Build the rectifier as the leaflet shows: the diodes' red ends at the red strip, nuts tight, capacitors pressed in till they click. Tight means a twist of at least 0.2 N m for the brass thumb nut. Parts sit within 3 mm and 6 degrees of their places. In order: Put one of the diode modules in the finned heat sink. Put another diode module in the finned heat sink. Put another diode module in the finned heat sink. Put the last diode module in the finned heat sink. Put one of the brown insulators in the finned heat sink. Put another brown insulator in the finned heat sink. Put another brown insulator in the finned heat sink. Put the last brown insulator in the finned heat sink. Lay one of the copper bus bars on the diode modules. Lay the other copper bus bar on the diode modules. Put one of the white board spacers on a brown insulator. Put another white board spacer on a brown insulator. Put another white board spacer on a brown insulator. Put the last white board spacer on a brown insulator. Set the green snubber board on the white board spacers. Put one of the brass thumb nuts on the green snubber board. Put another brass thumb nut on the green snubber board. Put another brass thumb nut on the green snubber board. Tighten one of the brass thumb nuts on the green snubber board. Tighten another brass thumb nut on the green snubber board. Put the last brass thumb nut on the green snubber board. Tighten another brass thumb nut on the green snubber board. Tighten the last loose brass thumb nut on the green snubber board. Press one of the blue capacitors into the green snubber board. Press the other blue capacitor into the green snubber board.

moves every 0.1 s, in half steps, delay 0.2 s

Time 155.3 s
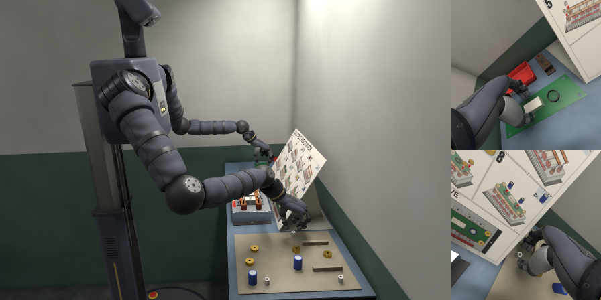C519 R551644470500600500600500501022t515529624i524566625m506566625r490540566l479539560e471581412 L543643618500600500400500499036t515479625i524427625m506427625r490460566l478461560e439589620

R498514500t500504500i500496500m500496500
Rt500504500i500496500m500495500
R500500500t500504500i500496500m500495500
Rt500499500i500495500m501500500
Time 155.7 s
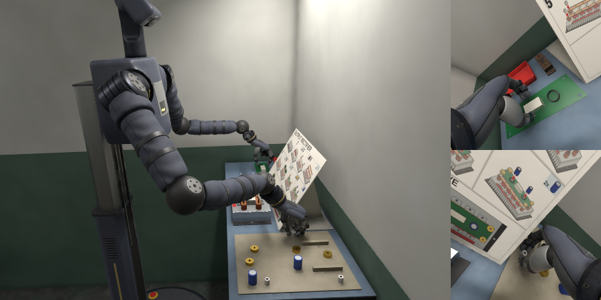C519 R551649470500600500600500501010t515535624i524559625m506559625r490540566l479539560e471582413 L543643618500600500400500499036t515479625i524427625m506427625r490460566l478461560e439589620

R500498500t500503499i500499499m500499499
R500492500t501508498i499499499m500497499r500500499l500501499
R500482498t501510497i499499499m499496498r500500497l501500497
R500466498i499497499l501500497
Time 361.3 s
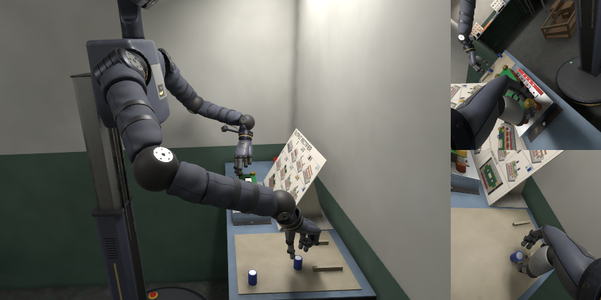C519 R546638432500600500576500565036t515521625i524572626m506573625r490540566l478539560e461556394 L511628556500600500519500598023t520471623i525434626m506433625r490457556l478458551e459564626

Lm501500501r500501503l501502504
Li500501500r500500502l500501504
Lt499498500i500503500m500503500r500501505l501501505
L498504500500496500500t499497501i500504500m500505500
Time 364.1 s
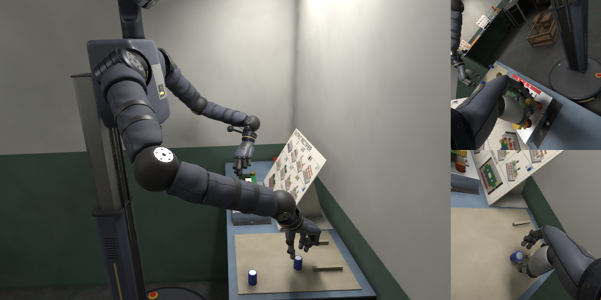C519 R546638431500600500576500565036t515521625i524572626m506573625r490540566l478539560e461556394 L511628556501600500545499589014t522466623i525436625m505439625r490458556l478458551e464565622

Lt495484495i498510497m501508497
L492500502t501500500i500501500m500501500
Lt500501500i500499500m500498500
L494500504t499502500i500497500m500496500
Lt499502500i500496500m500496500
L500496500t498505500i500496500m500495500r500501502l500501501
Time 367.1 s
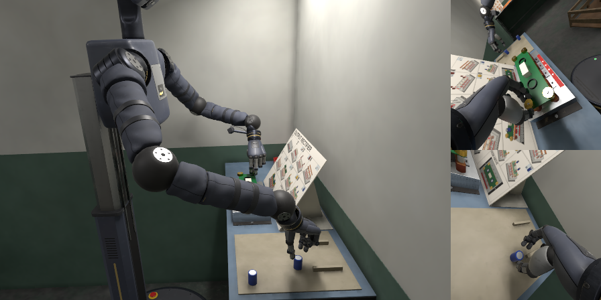C519 R546638431500600500576500565036t515521625i524572626m506573625r490540566l478539560e461556394 L525628556501600500496500600020t515472625i524436625m506437626r490460566l479461560e462565623

L498502500500530500500i497518493r500500497l501499497
L500502500500536502500i497519493m499518492r500500497l501500497
L498502502500536502500r500500497l500500498
L496502502500524500500r500500497l500500498
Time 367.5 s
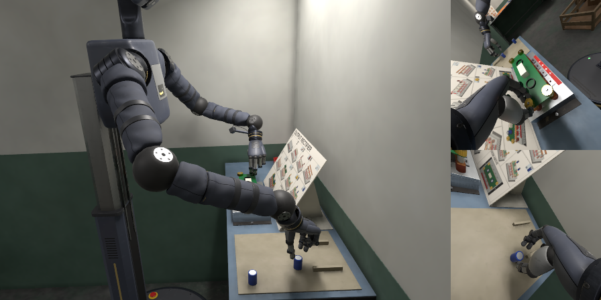C519 R546638432500600500576500565036t515521625i524572626m506573625r490540566l478539560e461556394 L525629556500600500512500599016t517468624i523436625m506439624r490460562l479461555e466566620

hold
Lt501466484i498520492r500499497l500499498
hold
L498502500500502500500
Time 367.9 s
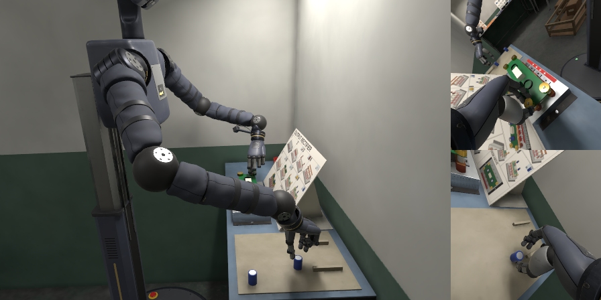C519 R546638432500600500576500565036t515521625i524572626m506573625r490540566l478539560e461556394 L525628556501600500522500598015t518468623i524436625m504439625r490460559l479461554e468565619

L498502500500510500500i496518493r499499499l500499499
L498502500500520502500
L498502500502526502500
L498502500502524500500t499467484r500498499l500499499
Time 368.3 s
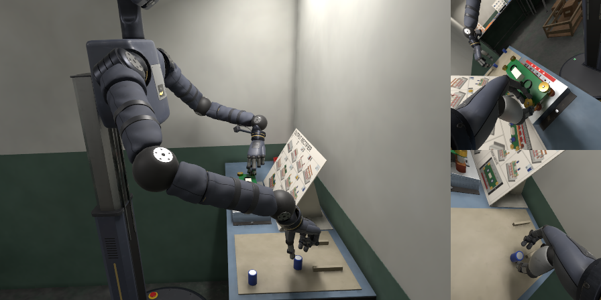C519 R546638432500600500576500565036t515521625i524572626m506573625r490540566l478539560e461556394 L525629556500600499529501596013t518467623i525438625m504440625r490459557l478459552e469565618

L496502500500514500500
hold
Lt496467484
hold
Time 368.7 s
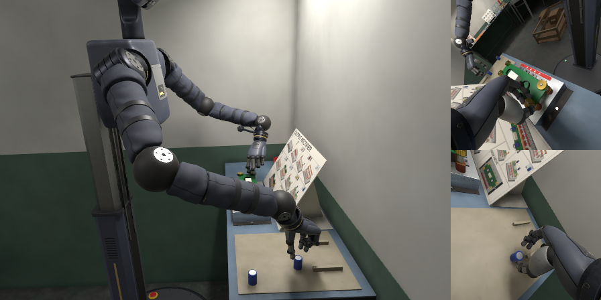C519 R546638431500600500576500565036t515521625i524572626m506573625r490540566l478539560e461556394 L525629556501600499539500592013t520467623i525437625m503440624r490457556l478458551e472565616

L496502500502504500500
L496502500502512500500t495467484i495519492
L496502500500520502500
L496502500500524502500t493468484m502515492
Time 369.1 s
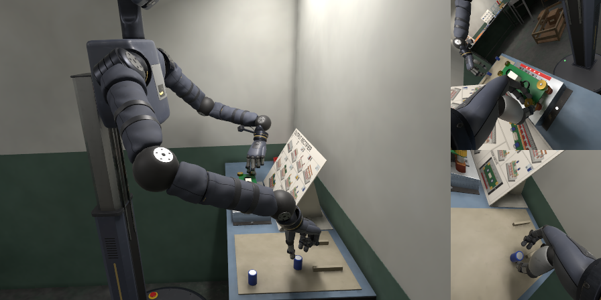C519 R546638432500600500576500565036t515521625i524572626m506573625r490540566l478539560e461556394 L525629556501600500541500591013t520467623i525437625m503441624r490457556l478458551e472565616

L496502500500522502500
L496502500500514502500
Lt490468484i497522491
hold
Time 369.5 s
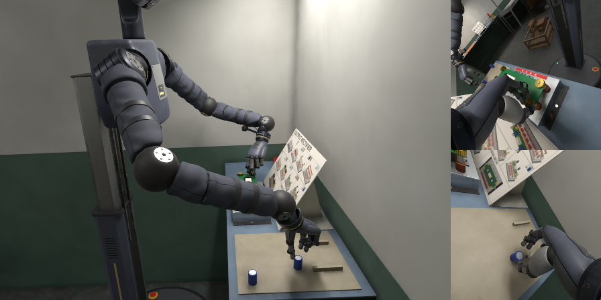C519 R546639432500600500576500565036t515521625i524572626m506573625r490540566l478539560e461556394 L526629556500600499554501584013t522466623i524435625m504441624r490457556l478458551e475565613

hold
R498514500t500506500i500494500m500495500 L492500502t495484494i498511496m501507496
R498528500 Lt501500500i499500500m500501500
R498532502t500505500i500494500m500495500 Lt500502500i500499500m500498500
R498526500t500505500i500493500m500495500 Lt499502500i500497500m500497500
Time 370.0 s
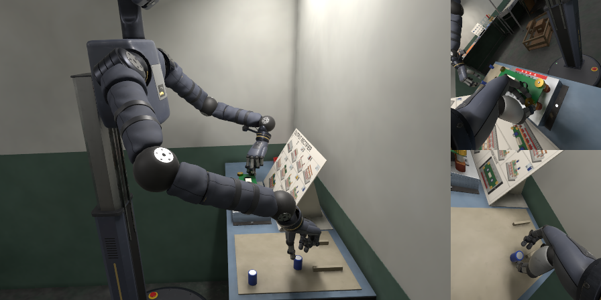C519 R546640431500600500576500565034t515523625i524571626m506572625r490540566l478539560e461557395 L526629556500600499554500584013t522466623i524435625m504441624r490457556l478458551e476565613

R498514502t500505500i500494500m500495500 Lt499503500i500496500m500495500
Rt500505500i499493500m500495500 L496496502t497507500i500494500m500491500r500501502l500501501
Rt500500499i499499499m500495500 L498482502t495507500i500497500m502491500r500503503l501503503
Rt501507498i499495498m500498499 L502468504500496498500t495505501r500501505l500501504
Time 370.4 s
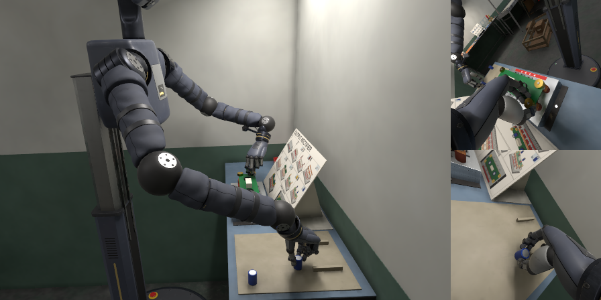C519 R546645432500600500576500565020t515529625i524563626m506565625r490540566l478539560e461560398 L525629556500600499555501584020t522470623i524432625m503437625r490457556l478458551e476565613

R500498498t502519494i499491497m500494497r500501498l501501498 L511468521500480498500t496502501i500501500m502498501r500501504l501501503
R500492498t503528490i498487496m499491495r500500497 L518476541500460500500l500499504
R498480502t503528490i497486495m499489495l501500497 L519490559500446500500r500500502l501501504
R494464508498498500500i497485495m499488495r500500497l501500497e499476482 L521506567500440500500t499500500r500500502l501501504
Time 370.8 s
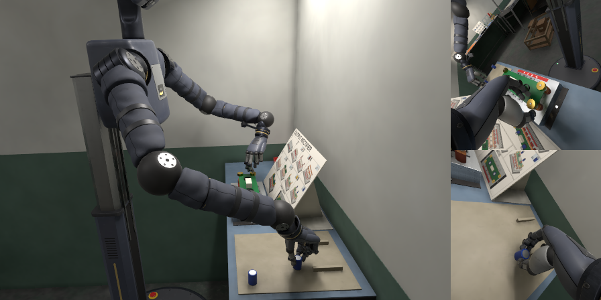C519 R546645431500600500576500565017t515530624i524561626m506563625r490540565l479539559e461560397 L526623558501600500549500587033t517477624i524429625m505429625r490459561l478460555e474563616

R483448531498488500500i497485494r500500497e495468476 L523512567500436500500r500500502
R469438557500476500500r500500497l500500498e493470476 L525514567500436500500r500500502l500500501
R454448582502466500500r500500497l500500498e497482484 L525514567500436500500r500500502
R449462600502460500500 L525512567500436498500r500500502
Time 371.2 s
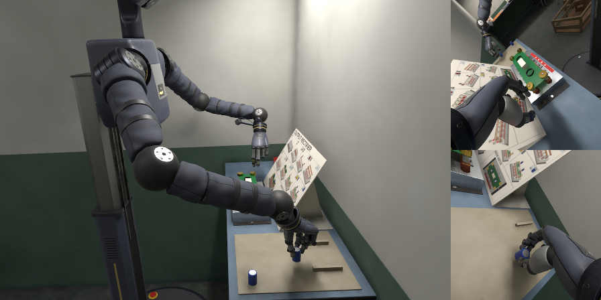C519 R543636436500600499571500570016t515531624i524561626m506563625r490540561l479540555e460554392 L531624574500600500500500600032t515477624i524430625m506430625r490459564l479461559e462560627

R449472608500458502500r500501497l500501498 L525514567500436498500
R455474608500456502500 L525514567500436500500e471484523
R463474606500456500500 L525514567502436500500
R469474607500456500500r500501499l500501499 L525514565502436498500
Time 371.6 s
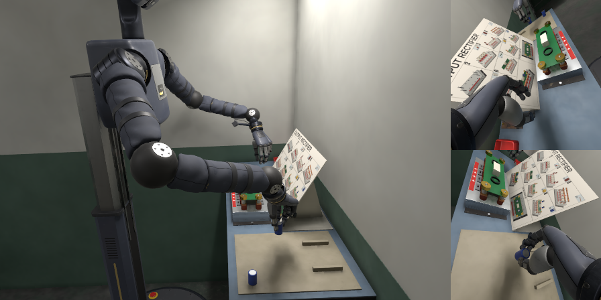C519 R534628455500600500551500586016t515531624i524561626m506563625r490540559l479540553e461553392 L536626587500600500458500591032t515477624i524430625m506430625r490459566l478461559e456559632

R473474607500456502500 L525514565500436498500
R477476605502458502500 L525514565500438500500
R483474607502458500500t503526490r500501499l500501499e559510563 L525514567502438500500
R487474608500456500500e565506573 L525514565502438498500
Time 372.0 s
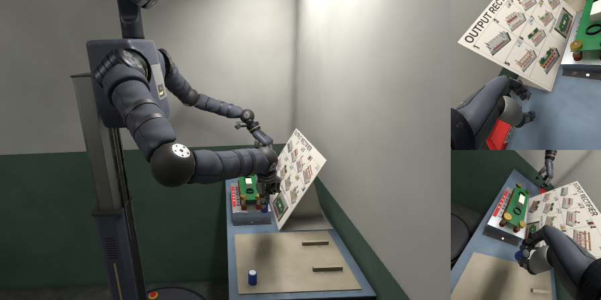C519 R526623479500600499519501598016t515531624i524561626m506563625r490541557l478541552e470557401 L542629602500600500420500560032t515477624i524430625m506430625r490459566l479461559e451556635

R487474606500456500500e562504581 L521514557500442498500
R487474606500458500500 L518516549500452500500
R487474606500458500500 L512516535502466500500
R487476608500458500500 L507516520502480500500
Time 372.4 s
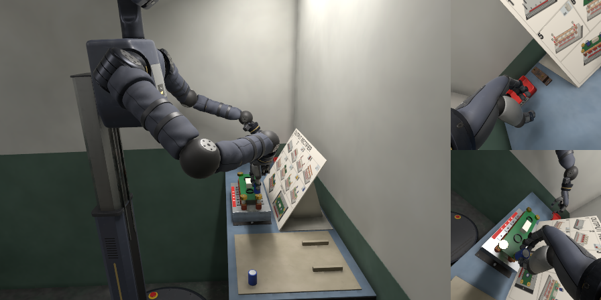C519 R523617503500600500485500599016t515531624i524561626m506563625r490542556l478542551e483559416 L547632616500600500402501517032t515477624i524430625m506430625r490459566l479461559e449558634

R485478607502458502500 L504510508502490500500
R485482603502458500500 L500504504
R488504592500462500500
R491528574500470500500
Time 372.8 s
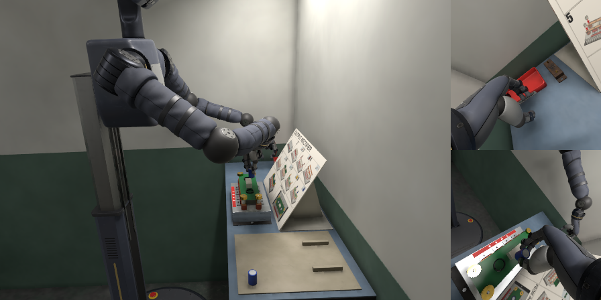C519 R520612527500600500454500589016t515531624i524561626m506563625r490542556l478542551e494558439 L549635621500600500400500499032t515477624i524430625m506430625r490459566l479461559e450561632

R494534542500484498500
R497530514500494498500
R500520500 L500498496
R500510498
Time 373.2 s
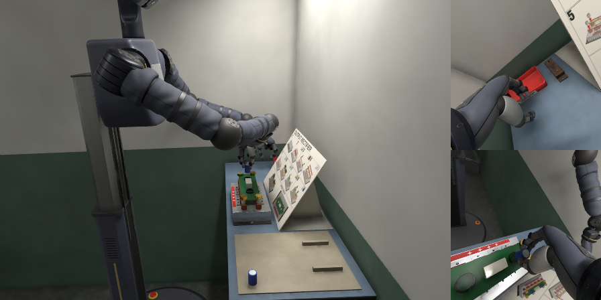C519 R518616543500600500435500576016t515531624i524561626m506563625r490542556l478542551e496558460 L549636622500600500400500499032t515477624i524430625m506430625r490459566l479461559e450561631

hold
hold
hold
hold
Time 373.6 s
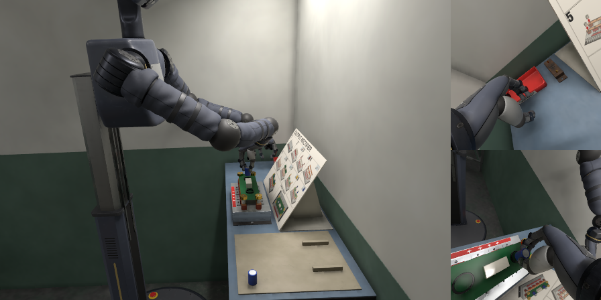C519 R518619543500600500435500576016t515531624i524561626m506563625r490542556l478542551e496559461 L549635621500600501400500499032t515477624i524430625m506430625r490459566l479461559e450561631

hold
hold
R500500498
R500500498t502526490i498485495r499501500 L500498500
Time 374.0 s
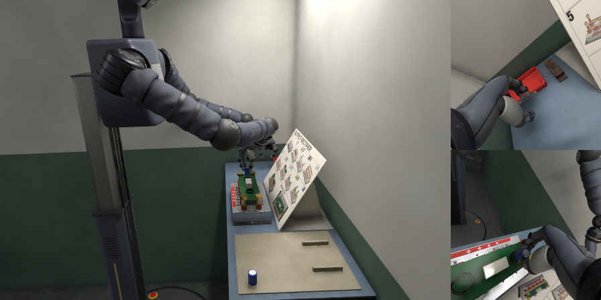C519 R518619543500600500435500576016t515531624i524561626m506563625r490542556l478542551e496559461 L549635621500600501400500499032t515477624i524430625m506430625r490459566l479461559e450561631

hold
hold
L500500498
hold
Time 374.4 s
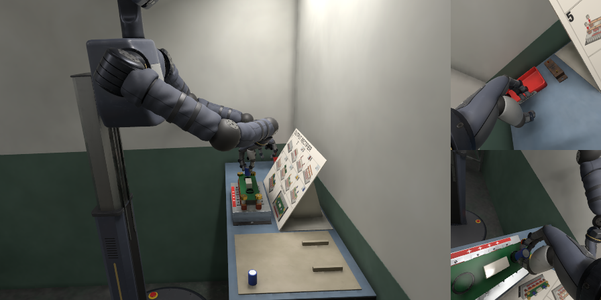C519 R518619543500600500435500576015t514531624i525561626m506563625r490543556l478542551e496559461 L549635621500600501400500499032t515477624i524430625m506430625r490459566l479461559e450561631

R500504498500500502500
R498514498502500504500
R498518500504500504500e500502504
R500514500e506496504
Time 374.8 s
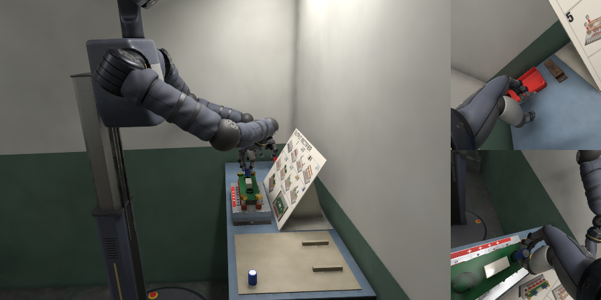C519 R518620543499600500435500576015t514531624i525560626m506563625r489543556l478542551e495559461 L549635621500600501400500499032t515477624i524430625m506430625r490459566l479461559e450561631

R502510500e508492504
R500510500e504494502
R500512500e504496504
R500518500e502498504
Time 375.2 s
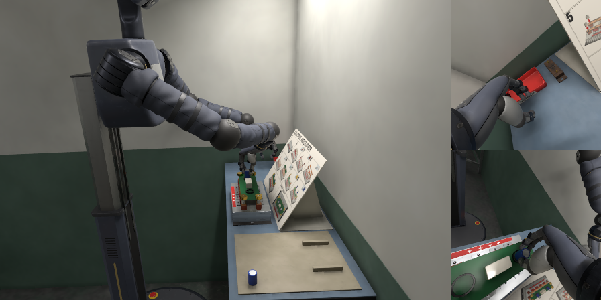C519 R518623543498600501435498576015t514531624i525560626m506563625r489543556l478542551e496558462 L549635621500600501400500499032t515477624i524430625m506430625r490459566l479461559e450561631

R500522498e502500506
R500524498e500500506
R500522500t504526490m500488495e498504506 L502502502
Re500504506
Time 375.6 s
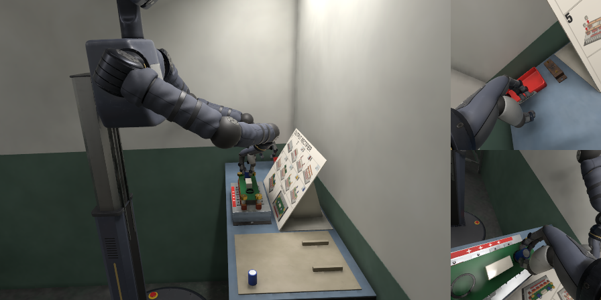C519 R518624543498600502435497576015t513531624i525560626m506563625r489543556l478542551e497557462 L549635621500600501400500499032t515477624i524430625m506430625r490459566l479461559e450561631

hold
hold
R500512498
R500506498
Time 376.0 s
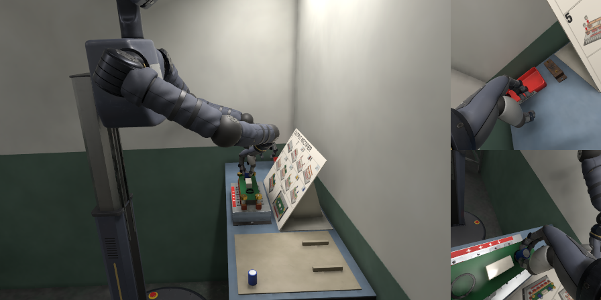C519 R518625543498600502435497576015t514531624i525560626m506563625r489543556l478542551e497556462 L549635621500600501400500499032t515477624i524430625m506430625r490459566l479461559e450561631

R500500500
R500496500
R500496498
hold
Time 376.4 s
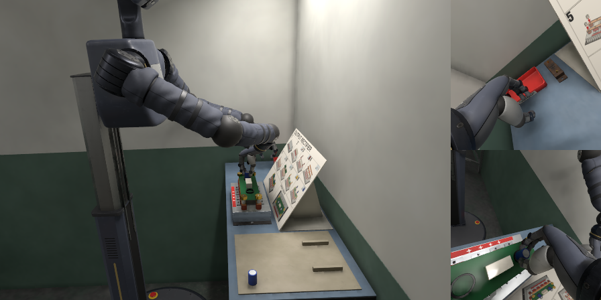C519 R518624543498600501435498576015t514531624i525560626m506563625r489543556l478542551e498556462 L549635621500600501400500499032t515477624i524430625m506430625r490459566l479461559e450561631

hold
R500496498t502514496i498493498m500494498
R500494498t500501500i500500501m500499500
Rt500498500i500501500m500501500
Rt500497499i500502499m500502499
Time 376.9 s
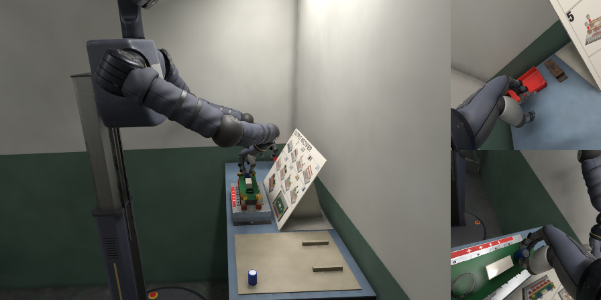C519 R518624543498600501435498576016t514531624i525561626m506564625r489543556l478542551e498556462 L549635621500600501400500499032t515477624i524430625m506430625r490459566l479461559e450561632

Rt500497500i500503499m500503499
R500496500t501493500i500510499m500508499r500499502l500499501
R500484500t501493500i499510499m500508500r500500504l501498505
R498466496t501495500i499507500m500504500r500499504l500499503
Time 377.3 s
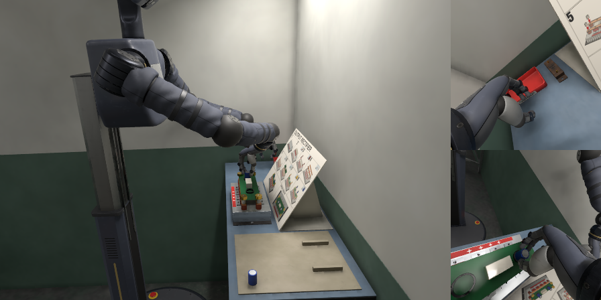C519 R518623543498600501435498576023t513527624i525564626m506567625r489543556l478542551e498556461 L549635621500600501400500499032t515477624i524430625m506430625r490459566l479461559e450561631

R497454474498512500500i499502500r500498506l501498505
R496450448498524500500l500500503
R495472422500532500500r500499504
R494500406502538500500l500500502e477500381
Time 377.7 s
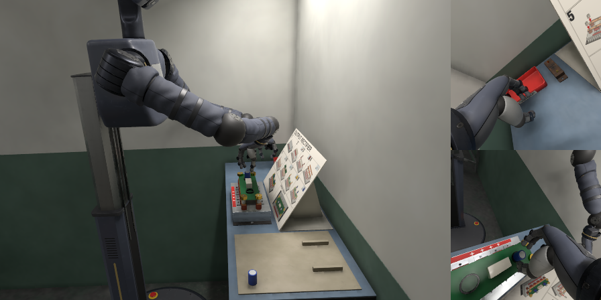C519 R518615539499600501440499580037t514521624i524573625m506573625r490541562l478540556e499554456 L549635622500600500400500499032t515477624i524430625m506430625r490459566l479461559e450561631

R494514402500542500500r500500502
R494518404500544500500
R492522406500544502500l501500501
R494522404500542500500 L498500502
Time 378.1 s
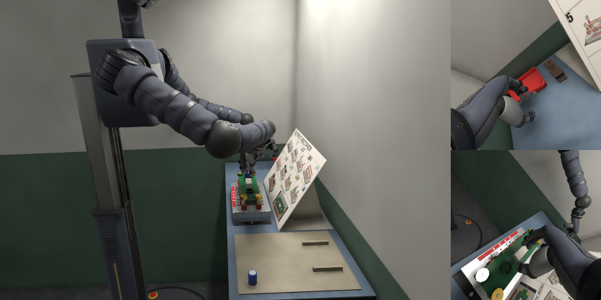C519 R516615516500600501470499596037t514521624i524573625m506573625r490540566l478540559e492553424 L549635621500600501400500499032t515477624i524430625m506430625r490459566l479461559e450561631

R494520404498542500500l501499501
R494520402498542500500e440484417 L500498498
R494522404500542500500e437480423
R494522404500542500500
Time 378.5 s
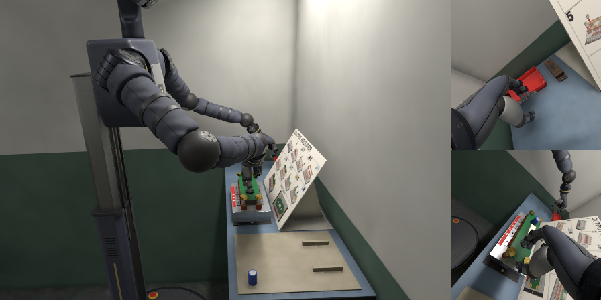C519 R515619497500600501499499600037t514521624i524573625m506573625r490540566l479539560e482553409 L549635621500600501400500499032t515477624i524430625m506430625r490459566l479461559e450561632

R494520404500542500500
R496520406500542500500
R496522406498542500500
R496522404498542500500
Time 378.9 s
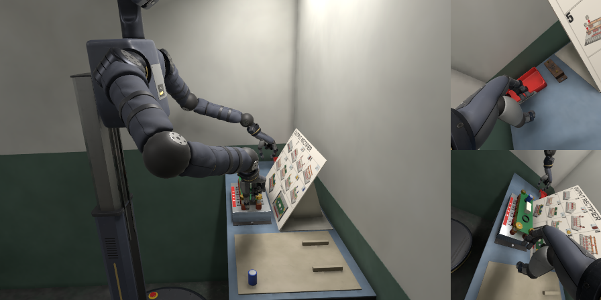C519 R514624476500600501532499595037t514521624i524573625m506573625r490540566l479539560e467548393 L549635621500600501400500499032t515477624i524430625m506430625r490459566l479461559e450561632

R496522404500542500500
R494522404500542500500
R494520404498542500500
R496520404498542500500
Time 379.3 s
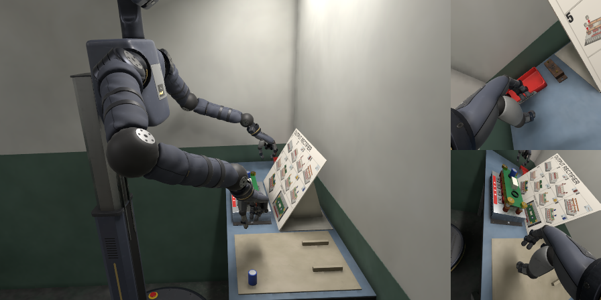C519 R513629452500600501564499577037t514521624i524573625m506573625r490540566l479539560e450542382 L549635621500600501400500499032t515477624i524430625m506430625r490459566l479461559e450561632

R496522404498544500500
R496522408500542500500
R496520416500538500500
R495518428498532500500
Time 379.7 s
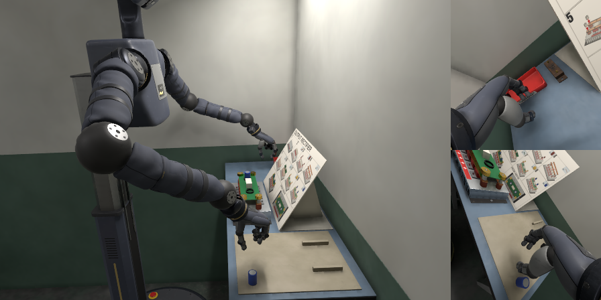C519 R512633433500600500583500555036t514521624i524573625m506573625r490540566l479539560e442539379 L549635621500600501400500499032t515477624i524430625m506430625r490459566l479461559e450561632

R496518452498522500500
R499514472500512500500
R501510486500506500500
R500506494
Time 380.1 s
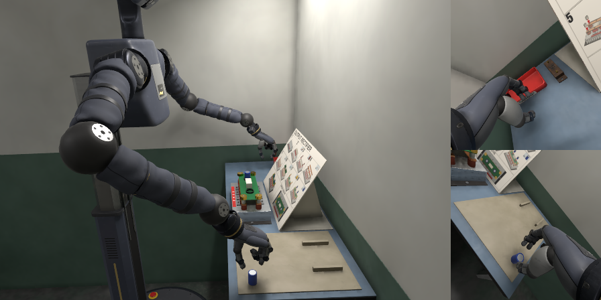C519 R511638419500600500593500536036t514521624i524573625m506573625r490540566l479539560e436539378 L549635621500600501400500499032t515477624i524430625m506430625r490459566l479461559e450561632

hold
L500500500
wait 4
R500500502
hold
hold
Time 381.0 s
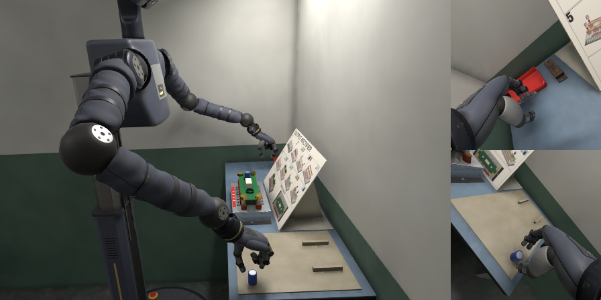C519 R511638418500600500593500535036t514521624i524573625m506573625r490540566l479539560e436539378 L549635621500600501400500499032t515477624i524430625m506430625r490459566l479461559e450561631

hold
R502514500500502500500t501505500i500496500m500496500
R502530498
R500532500i500496500m500496500
